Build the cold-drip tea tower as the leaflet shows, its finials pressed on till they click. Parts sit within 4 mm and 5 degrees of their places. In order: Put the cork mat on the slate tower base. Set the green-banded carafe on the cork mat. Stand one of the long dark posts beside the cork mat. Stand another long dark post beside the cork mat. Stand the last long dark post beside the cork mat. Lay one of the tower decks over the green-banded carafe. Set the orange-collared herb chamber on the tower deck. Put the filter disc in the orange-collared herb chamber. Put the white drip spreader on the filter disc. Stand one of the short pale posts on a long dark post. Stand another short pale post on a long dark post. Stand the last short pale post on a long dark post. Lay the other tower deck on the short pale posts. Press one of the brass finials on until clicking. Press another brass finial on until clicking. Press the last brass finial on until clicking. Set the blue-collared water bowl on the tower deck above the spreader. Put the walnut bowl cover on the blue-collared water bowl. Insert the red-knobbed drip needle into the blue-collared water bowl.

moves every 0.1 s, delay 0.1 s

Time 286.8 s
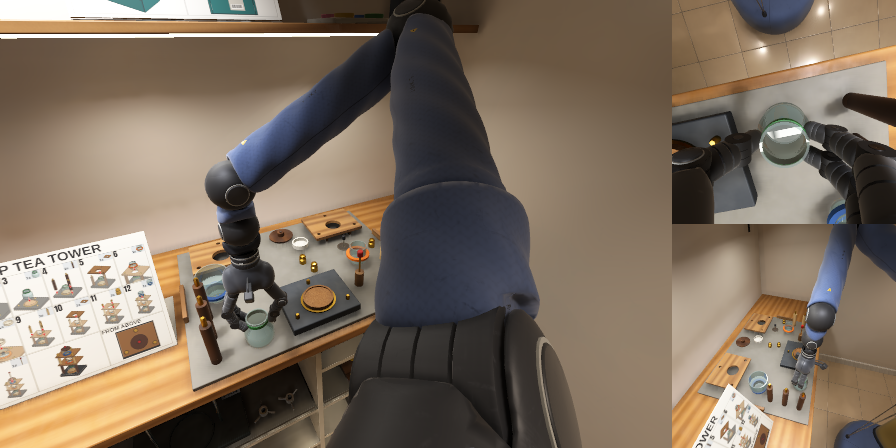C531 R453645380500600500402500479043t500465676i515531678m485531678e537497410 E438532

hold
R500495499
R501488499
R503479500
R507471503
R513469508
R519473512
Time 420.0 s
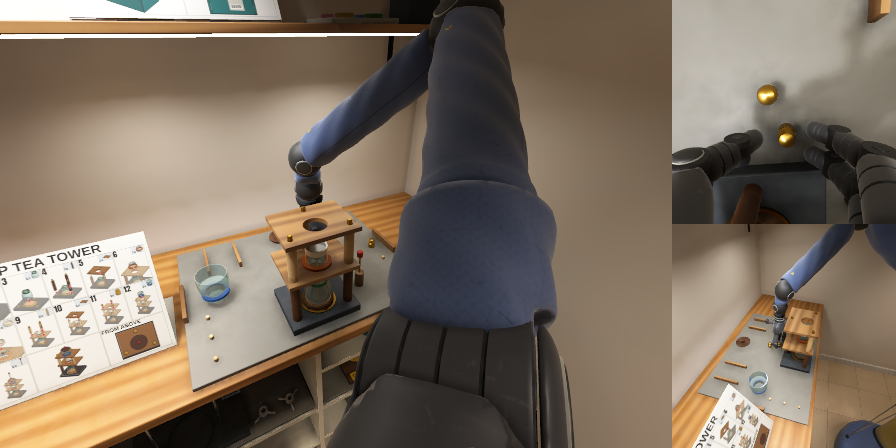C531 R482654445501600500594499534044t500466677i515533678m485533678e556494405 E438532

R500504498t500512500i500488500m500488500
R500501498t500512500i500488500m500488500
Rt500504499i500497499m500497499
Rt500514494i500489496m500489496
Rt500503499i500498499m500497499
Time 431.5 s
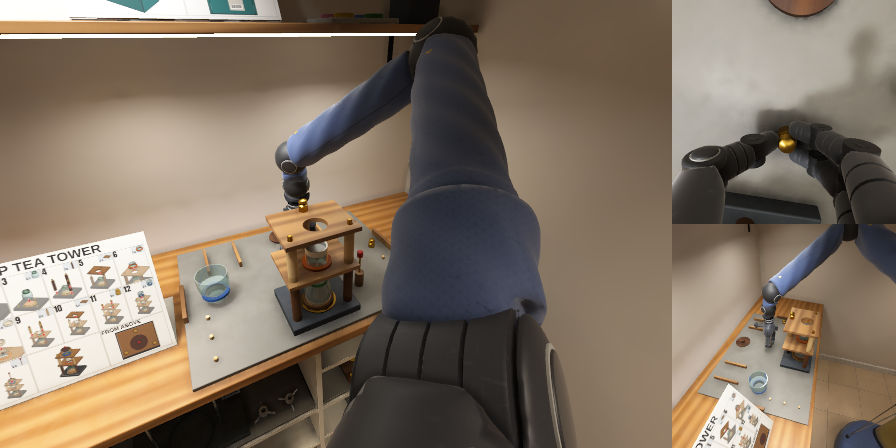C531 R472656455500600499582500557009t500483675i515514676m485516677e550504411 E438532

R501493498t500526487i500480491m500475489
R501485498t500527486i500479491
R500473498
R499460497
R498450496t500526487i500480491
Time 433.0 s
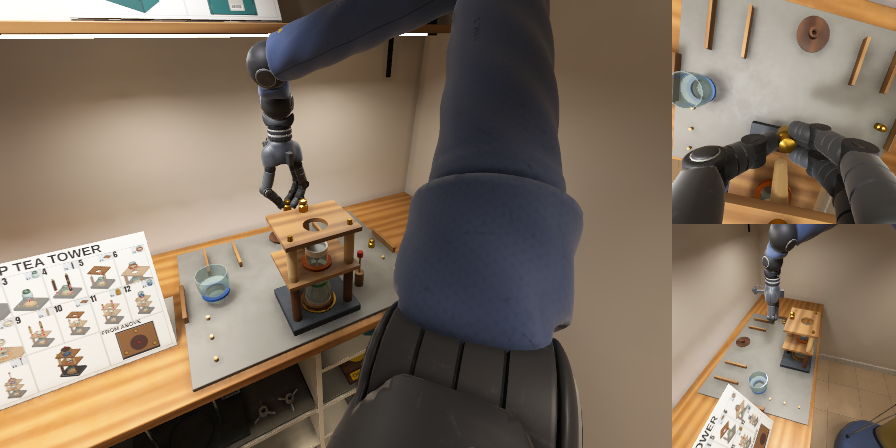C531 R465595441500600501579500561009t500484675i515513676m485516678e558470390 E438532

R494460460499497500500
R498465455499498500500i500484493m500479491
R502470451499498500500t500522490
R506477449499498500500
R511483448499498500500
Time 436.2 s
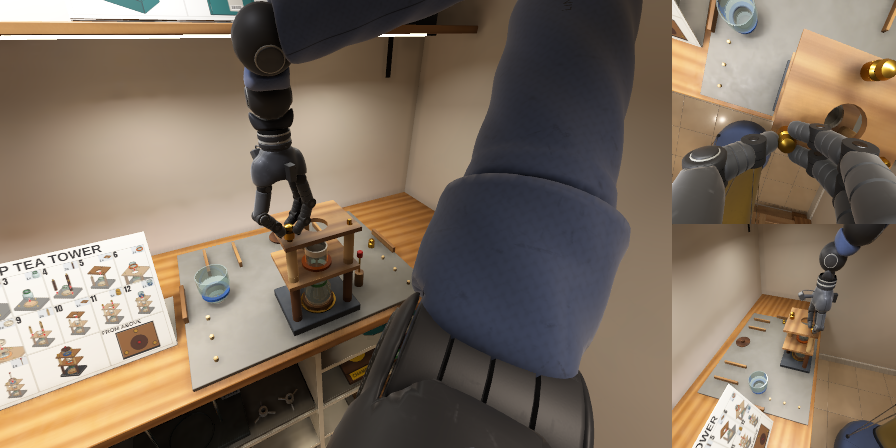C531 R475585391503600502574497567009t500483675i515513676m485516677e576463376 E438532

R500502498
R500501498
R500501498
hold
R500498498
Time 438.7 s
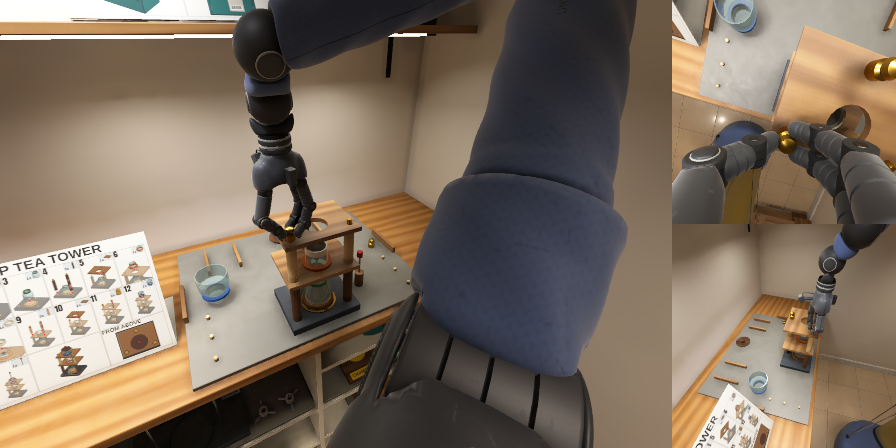C531 R475587391503600502574496567008t500484674i515513676m485516677e576464378 E438532

hold
R501499498t500514494i500490496m500488495
R501498498t500500499i500499500m500499500
Rt500499500i500501500m500501500
R500496498t500498500i500503500m500502500
R500487498t500498500i500504500m500504500
R500477499t500492500i500510500m500509500
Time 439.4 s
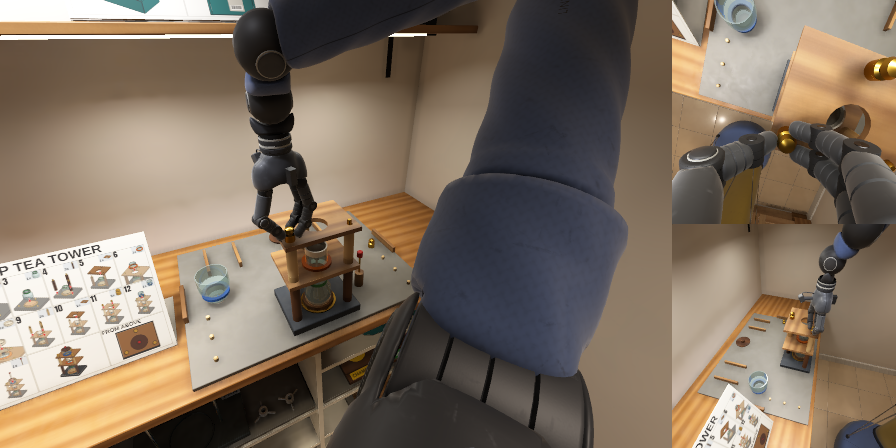C531 R475586390503600502574496567013t500481675i515515677m485518678e576464377 E438532

R502471501t500482501i500519501m500518500
R505470505t500485501m500515500
R511476515t500490501
R518484526t500496501
R524493536500503499500
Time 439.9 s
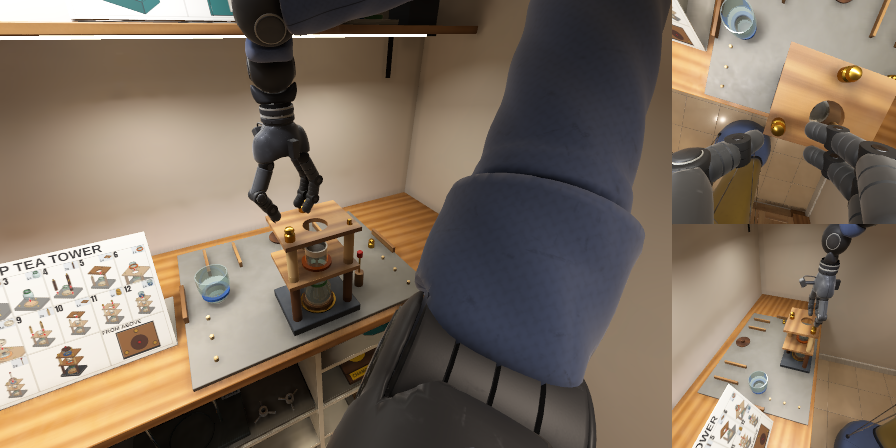C531 R477573394503600502574497567047t500465676i515534678m485535678e580459370 E438532

R529499542500506499500
R530504543500510500500
R529507542501515500500
R527509538501517499500
R524510534501518499500e503508506
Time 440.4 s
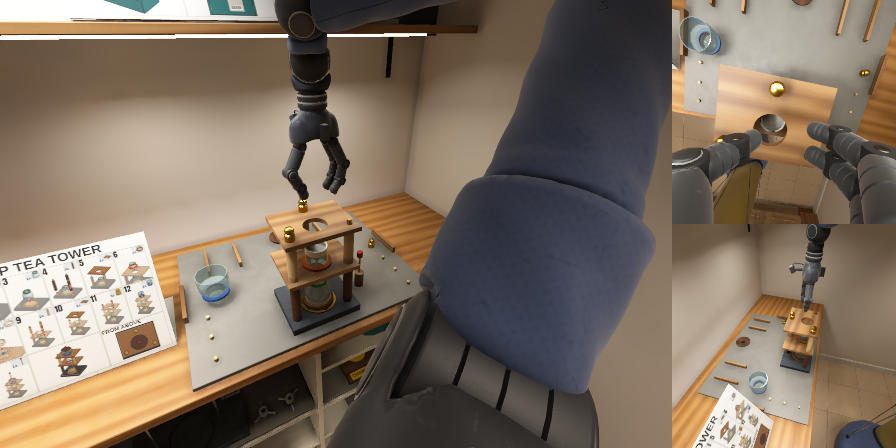C531 R492573417503600500584498555050t500463677i515535678m485536678e587464370 E438532

R521511531501519500500e497497499
R520510528501519500500e495495499
R519510525502518499500e498504505
R518511525502518500500e502512510
R517512524501519500500
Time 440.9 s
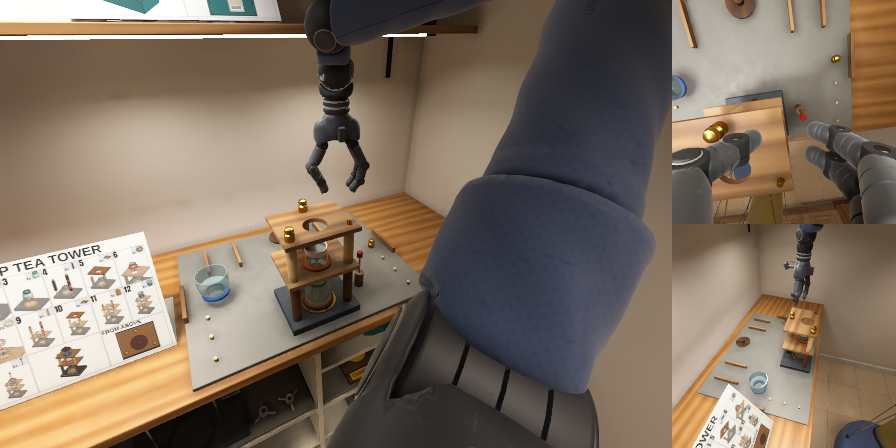C531 R503580434503600499597498523050t500463677i515535678m485536678e588464371 E438532

R517512523501519500500
R516512522501518500500
R515512521501518500500
R515513520501518500500
R515514520501518500500
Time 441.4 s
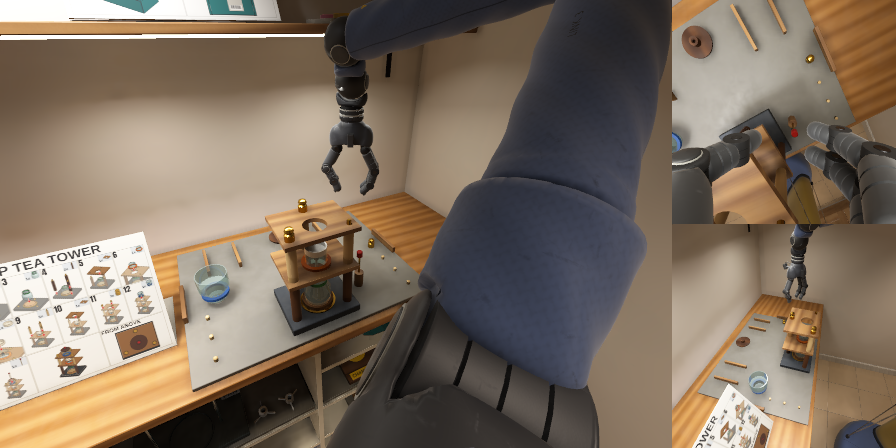C531 R512587447502600498599498488050t500463677i515535678m485536678e590472376 E438532

R515516521501518500500
R515517521501518500500
R514518520501518500500
R515520520501518500500
R515522520501518500500
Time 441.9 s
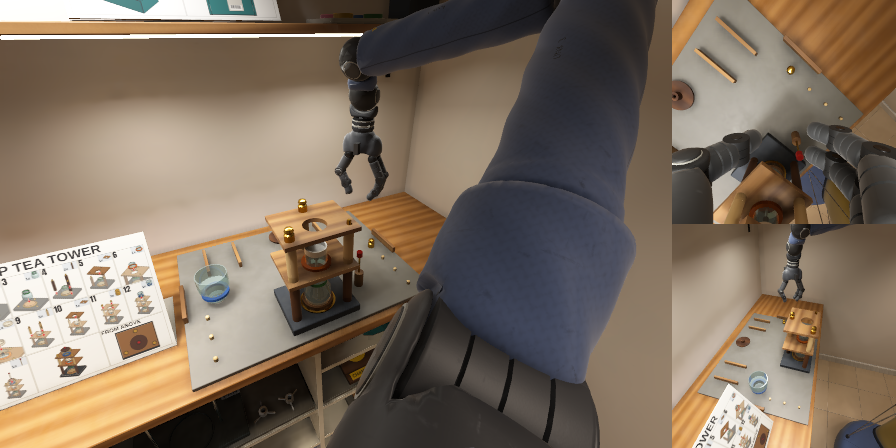C531 R520597460501600498589499455050t500463677i515535678m485536678e591481381 E438532

R515525520501518500500
R514530521501518500500
R515535521501518500500
R514541520501516500500
R513546518501513500500
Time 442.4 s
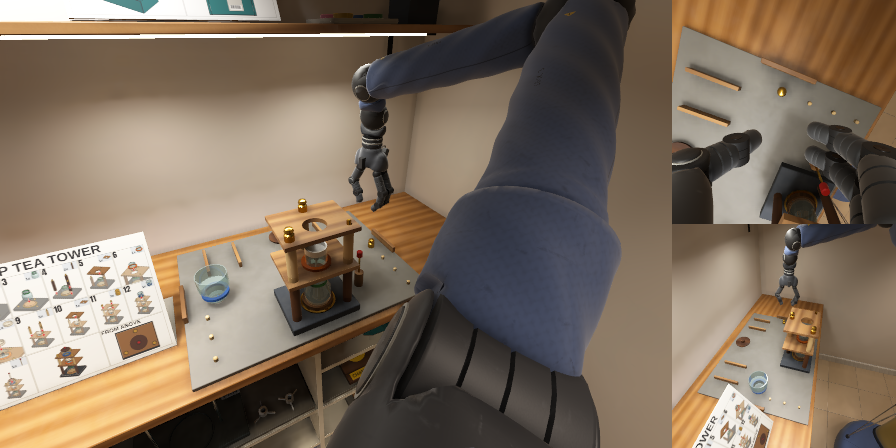C531 R528613472500600498569499427050t500463677i515535678m485536678e592493389 E438532

R510548513501509500500
R507546509
R504540504501501500500
R502533501
R501523499
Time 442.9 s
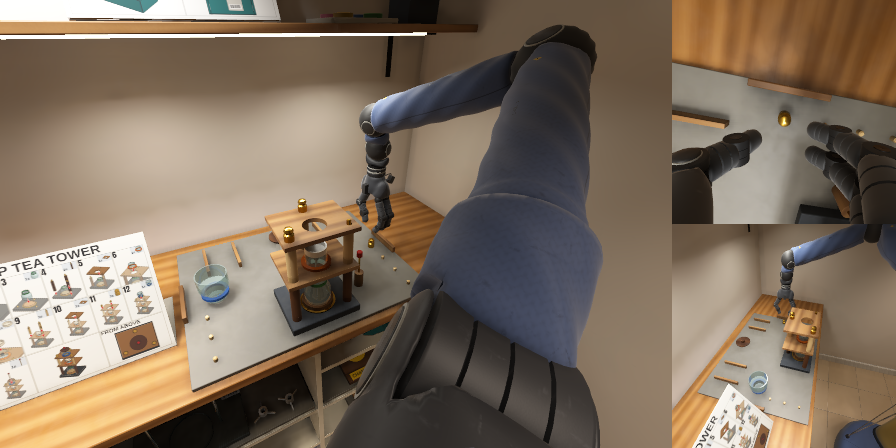C532 R533639479500600498557499418050t500463677i515535678m485536678e592508396 E438532

R501515499
R501507499
hold
hold
hold
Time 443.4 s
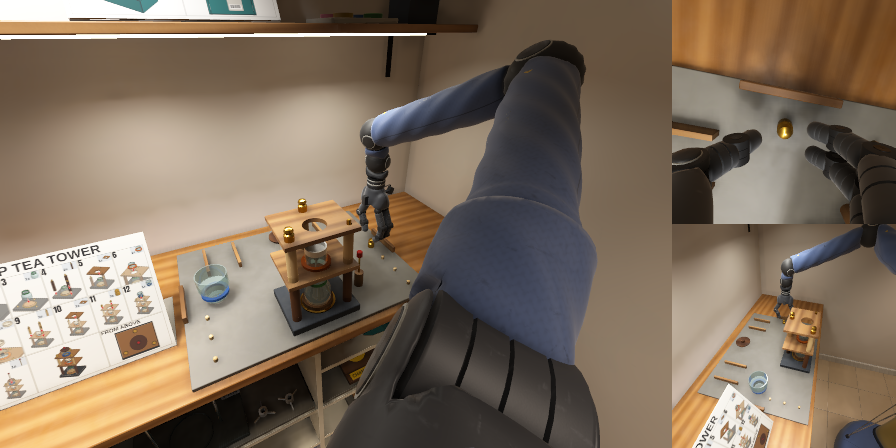C531 R533647479500600499557499418050t500463677i515535678m485536678e591513398 E438532

hold
R499508499t500504500i500497501m500497501
R499518499501500499500t500512500i500489501m500489501
R499520499t500512500i500489500
R500515499t500512500i500487500m500487500
R500507498t500512500i500487500m500487500
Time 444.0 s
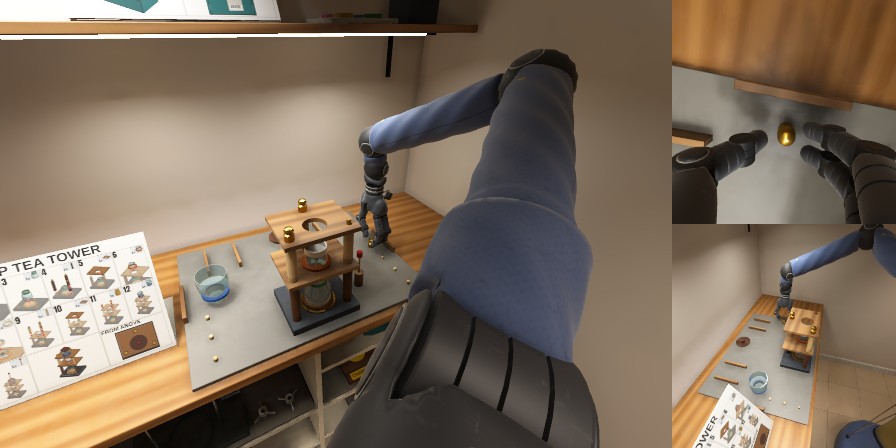C531 R533654480501600500557499418033t500472677i515528678m485528679e590516400 E438532

R500501498501500500500t500504499i500497499m500496499
Rt500515495i500489496m500488496
Rt500503499i500497499m500497499
Rt500510497i500491498m500491498
Rt500516493i500485495m500485495
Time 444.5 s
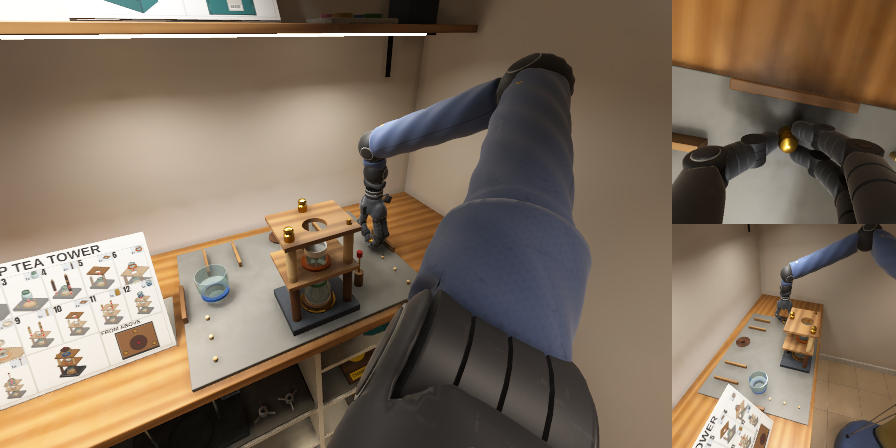C531 R532656480501600500557500418012t500483676i515518677m485518677e590517400 E438532

Rt500522490i500482493m500482493
Rt500520491i500484494m500484494
Ri500486494
Rt500518492i500486495m500485494
R501497498t500517492i500487495m500486494
Rt500516493m500486495
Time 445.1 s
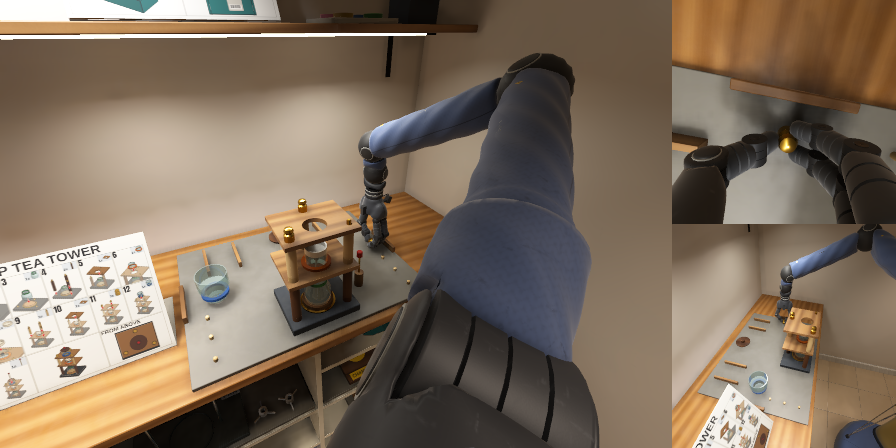C531 R532656480501600500557500418010t500484676i515516677m485516678e590517400 E438532

hold
hold
R500490499e501505501
R500480498
R500467496
R499457493500501500500t500518492i500486495m500485494
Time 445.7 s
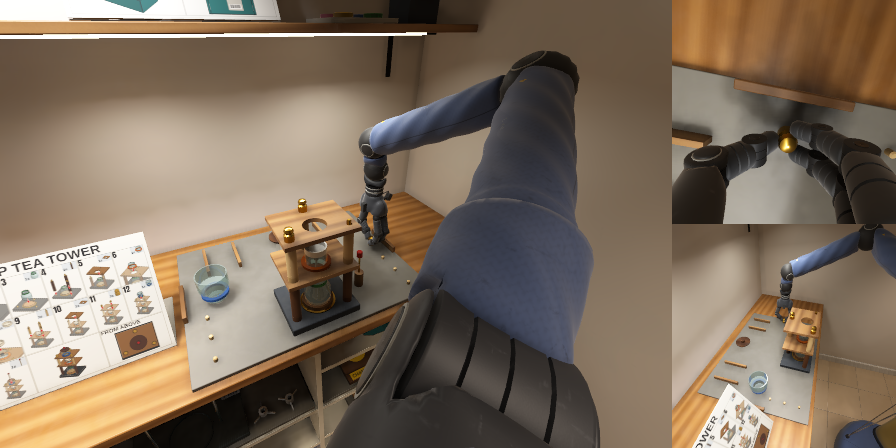C532 R532652479500600500557500418010t500484676i515516677m485516678e591516399 E438532

R497450489500505500500
R496448485500509500500
R495452482499513500500
R494458480499517500500
R494465480499518500500
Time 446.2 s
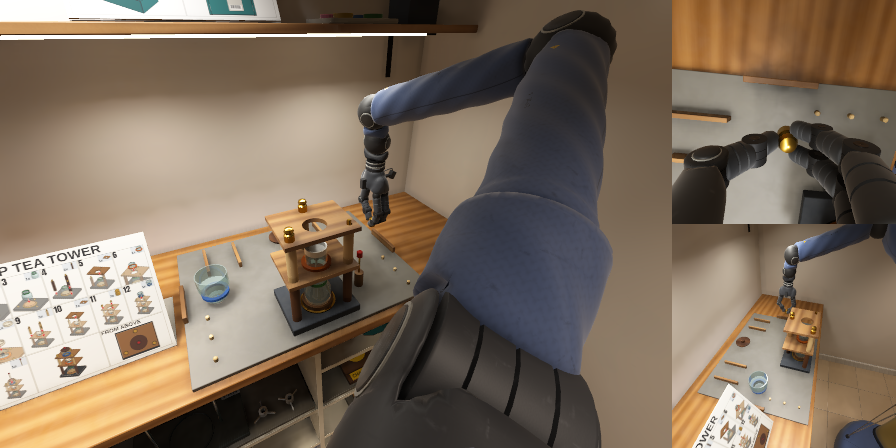C531 R531627474501600501547501412010t500484676i515516678m485516678e595502392 E438532

R495469481499518500500e503487491
R495472482499518500500e498481491
R494474481499518500500e499485492
R494476481499518500500e503491493
R495478482499518501500e501488492
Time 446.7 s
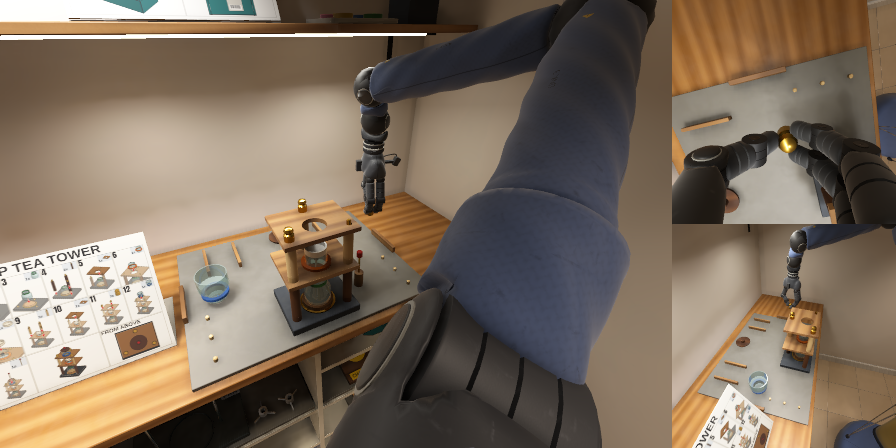C531 R527611464501600500514500401010t500484676i515516678m485516678e597492385 E438532

R495479482499518501500e497481490
R495479481500518500500e499486491
R495479480500518500500e503493492
R495480480499517500500e501489491
R494480480499517501500e497482489
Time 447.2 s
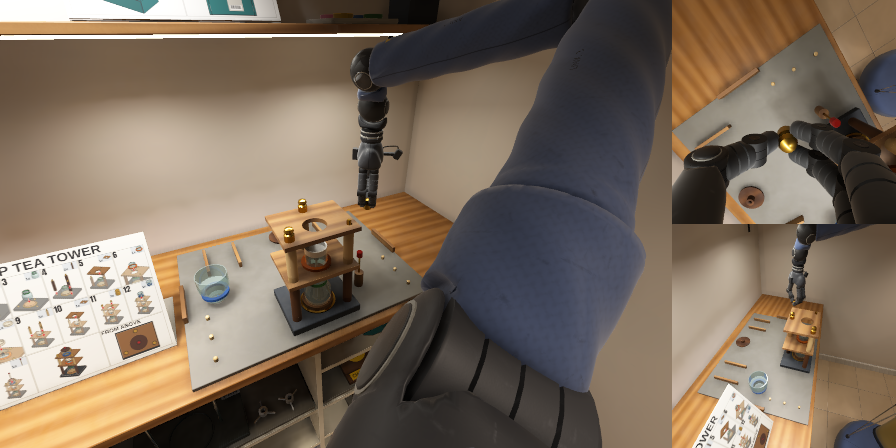C531 R525600454501600500479500402010t500484676i515516678m485516678e599484378 E438532

R493480479499518501500e499486490
R494480478500518500500t500517493i500487495m500486494
R494480478500518500500e501489489
R493480477499518500500e496480486
R492479474499517501500e499485487
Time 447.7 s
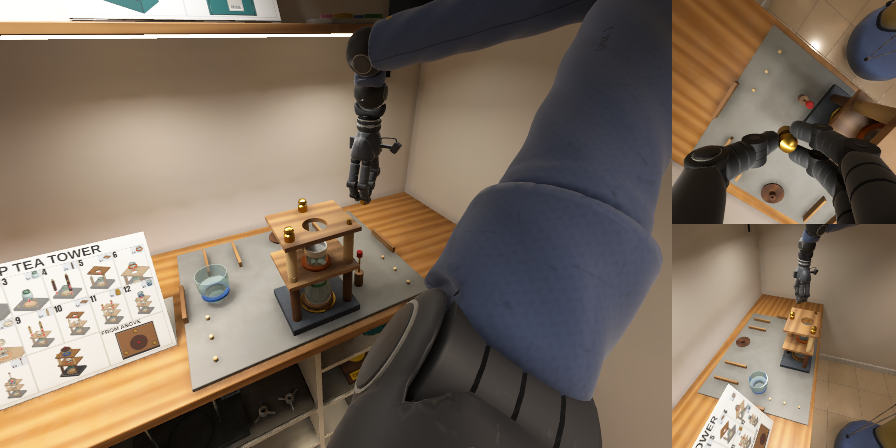C531 R521590443500600500448500415010t500484676i515516678m485516678e600475370 E438532

R491478471499517501500
R491477467499518501500
R489477462499517500500
R487477458500514500500t500516493
R487481459500508500500
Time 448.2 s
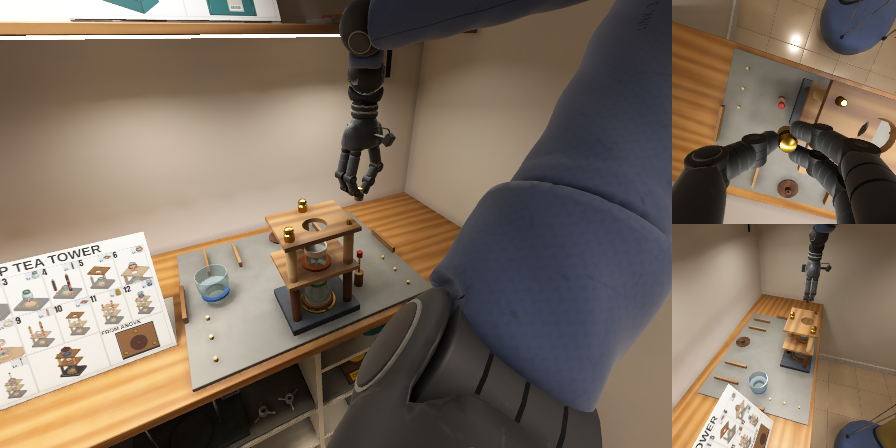C531 R516579427500600500423500437010t500484676i515516678m485516678e603469362 E438532

R488489463499503500500
R491501471
R494510480
R497514489499500501500
R498512495
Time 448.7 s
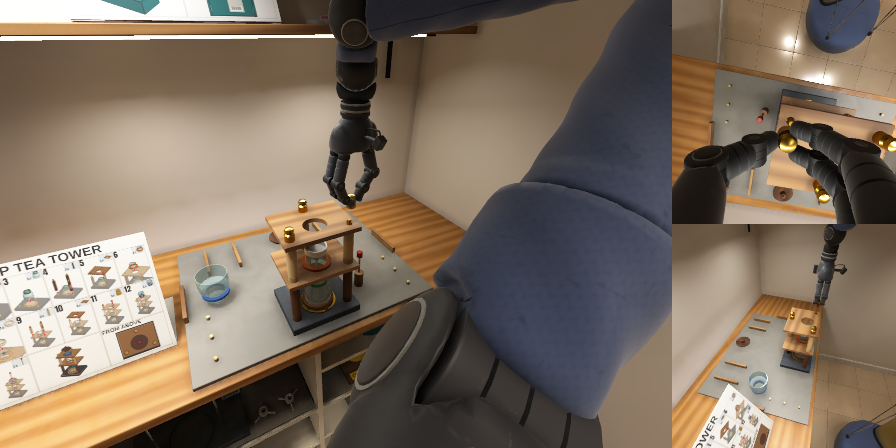C531 R510577410500600500418500443010t500483676i515516678m485516678e606469359 E438532

R499506497
hold
R500498498
hold
hold
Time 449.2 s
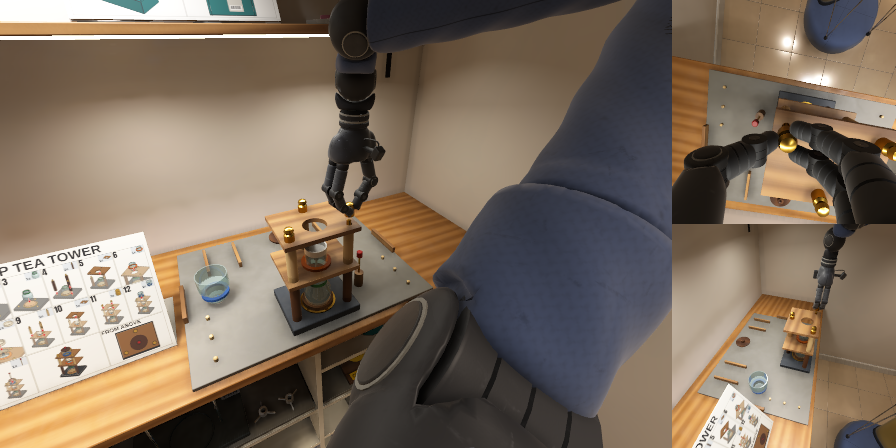C531 R510580409500600500418499443010t500483676i515516678m485516678e607471360 E438532

R500500499
R500501499499500501500
R500503498
R500504498499500501500
R500504499499500501500
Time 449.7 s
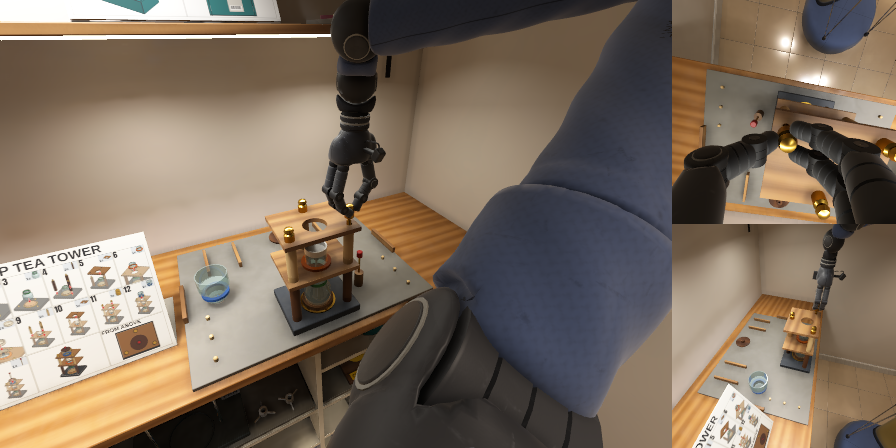C531 R510582409499600498418498443010t500483676i515516678m485516678e607472361 E438532

R501504499
R501504498500500501500
R500504498
R500504499
R500504499
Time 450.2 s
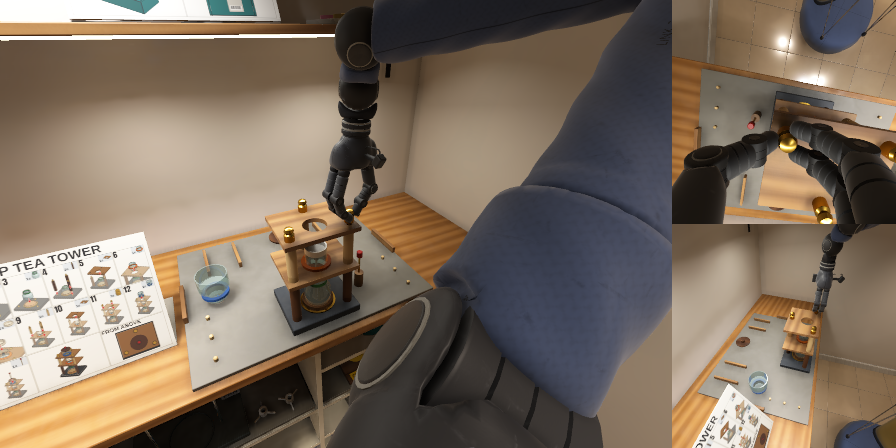C531 R510585409497600497418496443010t500483676i515516678m485516678e609475362 E438532

R500503498
R500501498
R500501499
R500501499
R500498499
hold
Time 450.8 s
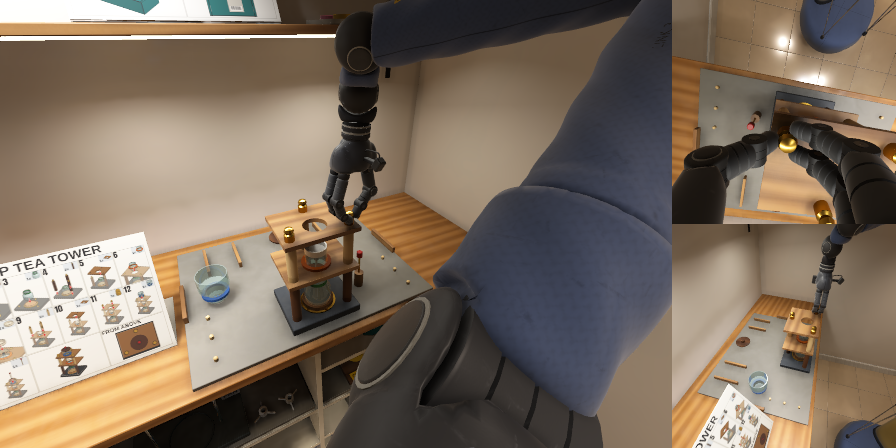C531 R510586409497600497418496443010t500483676i515516677m485516677e609476363 E438532

R500499498
hold
hold
hold
R500501499
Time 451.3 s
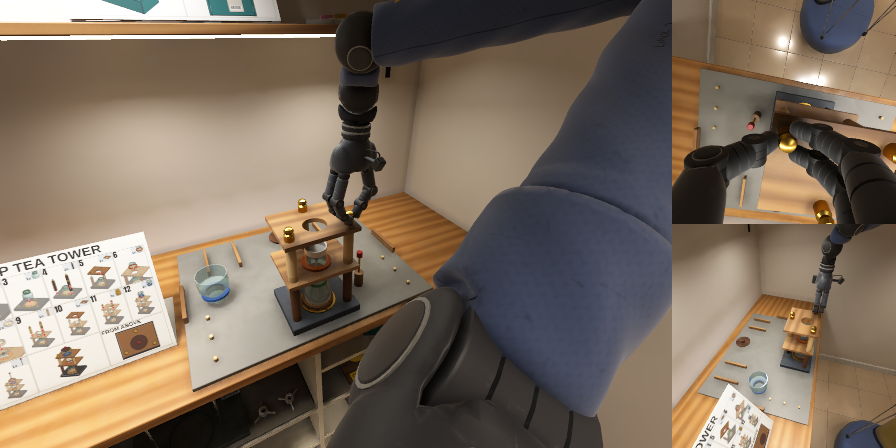C531 R510586409497600497418496443010t500483676i515516677m485516678e609476363 E438532

R500504499
R500506499
R500508499t500517492i500487495
R500510499t500518492i500486495m500485494
R500511499t500520491i500485494m500484494
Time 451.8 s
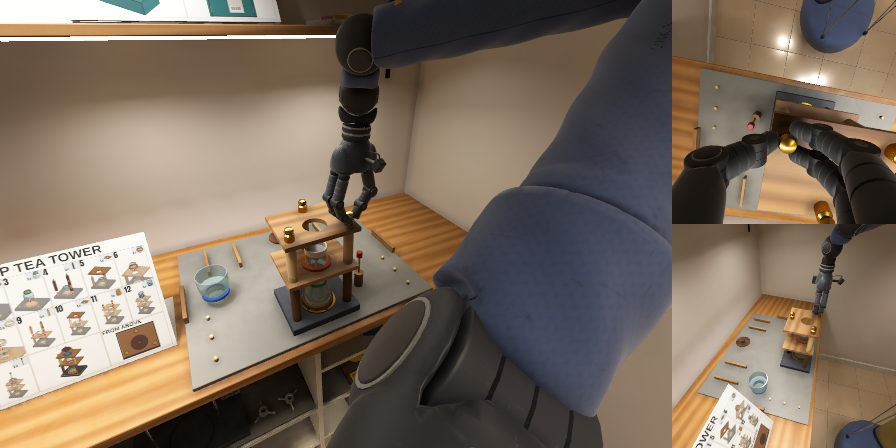C531 R510587410497600498418496443009t500484675i515516677m485516677e609476364 E438532

Rt500521490i500482493m500482493
Rt500523489i500481493m500481493
R499506498i500481492m500480492
R499502498t500524488i500480492m500479492
R499501499
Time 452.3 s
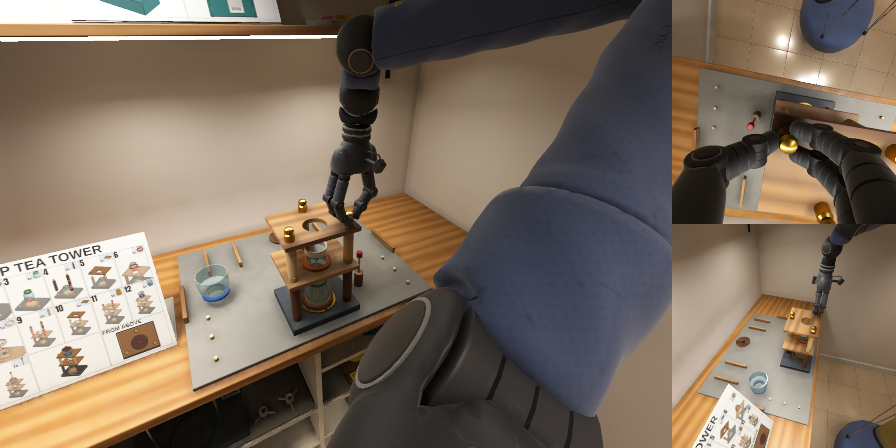C531 R510587410497600498418496443009t500485675i515516677m485516677e609477364 E438532

R499499498
hold
R500499498
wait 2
Rt500518492i500485494m500485494
R500498499t500506498i500495499m500495499
R500497499t500499500i500501500m500501500
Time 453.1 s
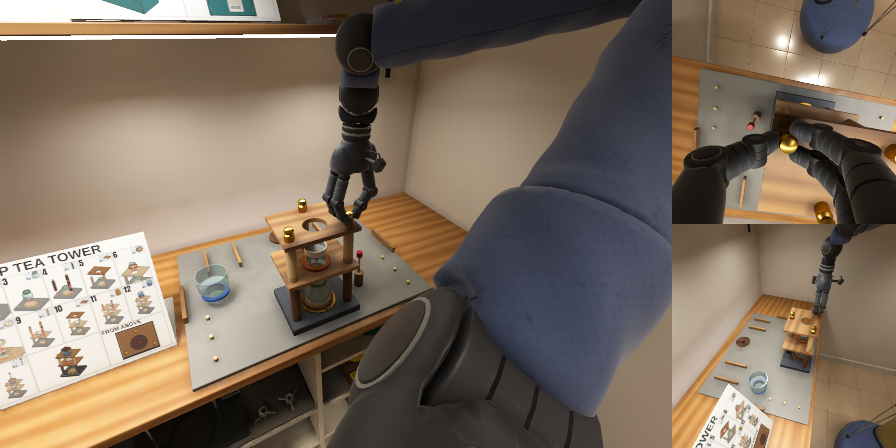C531 R510587409497600497418496443009t500484675i515516677m485517677e609476363 E438532

R500496498t500498500i500502500m500502500
R500488498t500497499i500503499m500503499
R499478498t500497500i500504500m500504500
R498471498t500487500i500514500m500512500
R494469499t500479501i500521501m500520501
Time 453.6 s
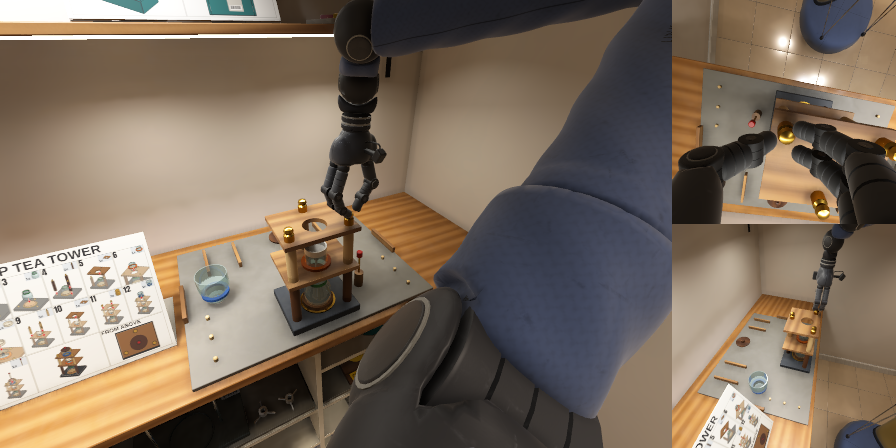C531 R510581409497600498418496443018t500480675i515520677m485521677e609474361 E438532

R483473500t500473501i500526500m500526500
R471478501t500472501i500527500m500528500
R459486502t500472500i500528500m500528500
R451491502t500476500i500525500m500524500e462491525
R448497501500500500500t500484500i500516500
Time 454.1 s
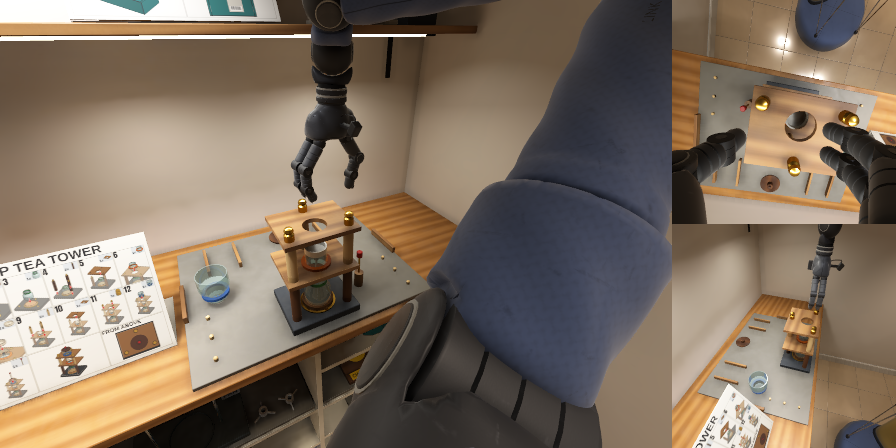C531 R495569410497600498418497443095t500440677i515558678m485558678e599467364 E438532

R448500501
R449504501
R450507502501500500500
R450510501m500501500
R450512501
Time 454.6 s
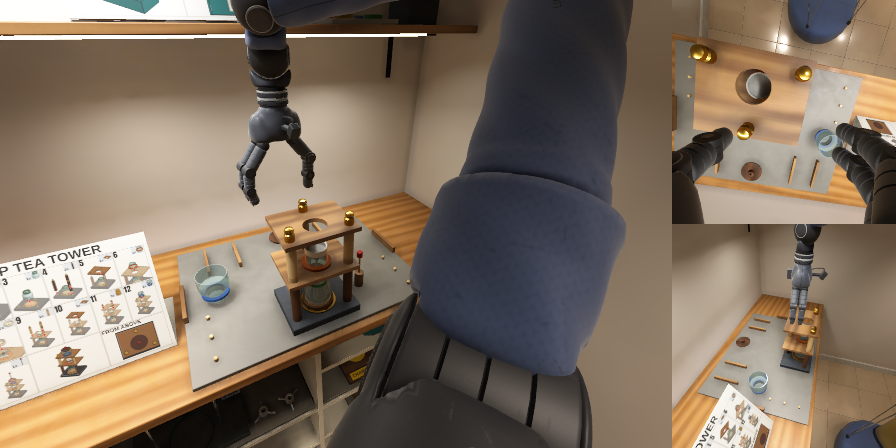C531 R467572411500600498418499443118t500429677i515569678m485569678e573462377 E438532

R451514502
R453517502
R454521501501500501500
R456524501
R458527502
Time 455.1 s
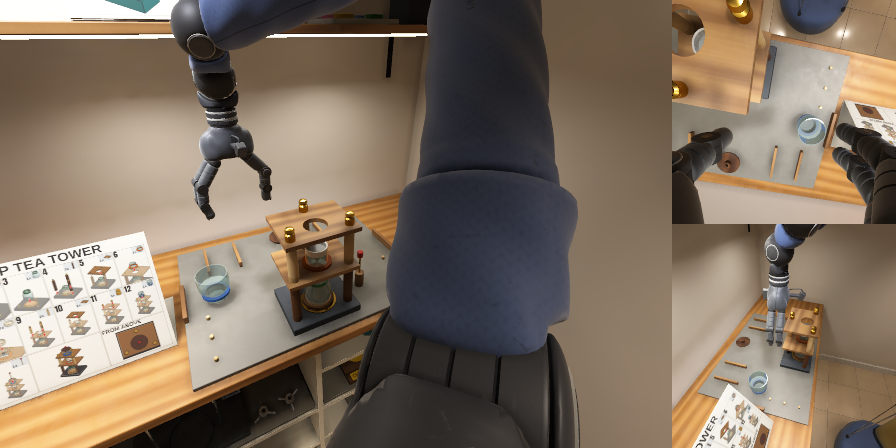C531 R440582412501600499418500443118t500429677i515569678m485570678e546461385 E438532

R461531502501500501500
R465535501
R469539501
R475542500e469526520
R480543500501501501500e475534524
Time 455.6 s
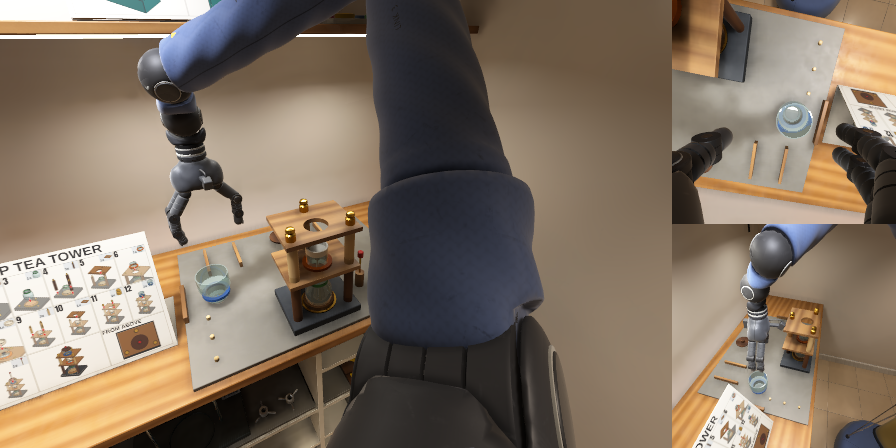C531 R421602413501600499418500443118t500429677i515569678m485570678e522467392 E438532

R486544501e479534522
R490545500
R494539499
R498531499
R500522499
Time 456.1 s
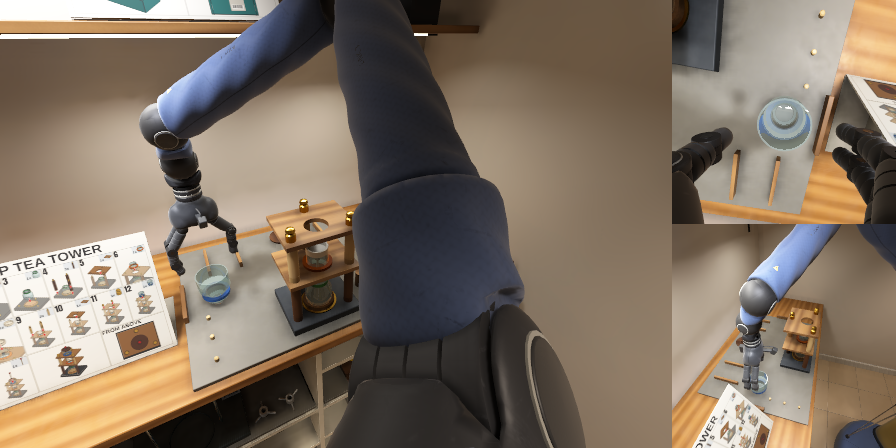C531 R414626413501600499417501444118t500429677i515569678m485570678e509481401 E438532

R501515499
R501507499
hold
hold
hold
R500509499t500508500i500493500m500493500
